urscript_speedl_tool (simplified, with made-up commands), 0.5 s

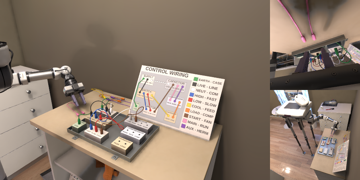R -311 494 965, 49 68 -55, 75 0 67, 36. Base. Camera 560, 0 39 92, 100 -1 0

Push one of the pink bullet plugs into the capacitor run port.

speedl(in_tool([0.046, 0.006, 0.043, 0.01, -0.08, 0.02]), a=5)
rq_move(189)
set_base([0.000, 0.000, 0.000])
